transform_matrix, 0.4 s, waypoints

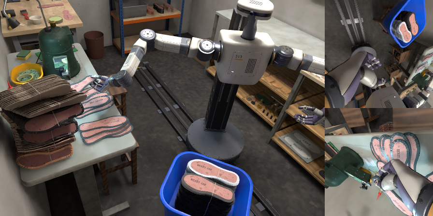R 244 -846 906, -29 -94 15, -16 -10 -98, 0, tips 15 38 124, 21 54 125, 4 50 125, -12 47 122, -28 49 109. L 433 232 922, -42 -91 -5, -19 3 98, 40, tips 15 -19 124, 21 -74 126, 4 -74 126, -12 -75 122, -28 -77 109. Base. Camera 1386 -457 1706, -76 1 -65, -4 100 6
right matrix: -0.942 -0.164 -0.293 0.244 0.312 -0.102 -0.945 -0.846 0.125 -0.981 0.147 0.906; gripper: 0.000; thumb: 0.015 0.038 0.124; index: 0.021 0.054 0.125; middle: 0.004 0.050 0.125; ring: -0.012 0.047 0.122; little: -0.028 0.049 0.109
left matrix: 0.888 -0.192 -0.417 0.433 -0.419 0.033 -0.907 0.232 0.188 0.981 -0.051 0.922; gripper: 0.040; thumb: 0.015 -0.019 0.124; index: 0.021 -0.074 0.126; middle: 0.004 -0.074 0.126; ring: -0.012 -0.075 0.122; little: -0.028 -0.077 0.109
base: 0.000 0.000 0.000

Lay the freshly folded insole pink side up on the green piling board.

right matrix: -0.942 -0.163 -0.293 0.238 0.312 -0.105 -0.944 -0.833 0.123 -0.981 0.150 0.906; thumb: 0.013 0.050 0.120; index: 0.021 0.049 0.123; middle: 0.004 0.046 0.123; ring: -0.012 0.044 0.120
left matrix: 0.889 -0.192 -0.417 0.433 -0.419 0.033 -0.908 0.232 0.188 0.981 -0.051 0.922; thumb: 0.015 -0.020 0.124; index: 0.021 -0.075 0.125
